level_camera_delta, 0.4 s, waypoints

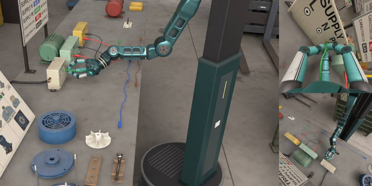R -319 765 1562, -97 24 4, -9 -49 87, 6, tips 0 -10 151, 11 7 151, -9 5 151. Base. Camera 815, 3 49 87, 100 -5 0

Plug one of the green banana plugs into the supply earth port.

R501499501500500500510t500519489i474485482m525486482 B500500500
